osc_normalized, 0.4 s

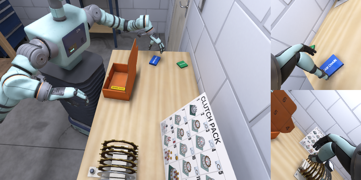R 421 -360 268, 33 17 -93, 83 42 37, 26, tips 13 20 104, 18 59 105, 4 59 105. L 506 293 100, 0 0 -100, -100 6 0, 78, tips 13 6 105, 18 -84 105, 3 -84 106. Base. Camera 751 -576 745, -27 58 -77, 91 41 -1

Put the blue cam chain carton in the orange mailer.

[0.000, -0.002, 0.000, 0.000, 0.000, 0.000, 0.36, 0.000, 0.000, 0.000, 0.000, 0.000, 0.000, 0.000, 0.000, 0.000, 0.019, 0.004, -0.355, 0.001, 0.005, 0.051, -0.92, 0.000, 0.000, 0.000, 0.000, 0.000, 0.000, 0.000, 0.000, 0.000, 0.000, 0.000, 0.000]
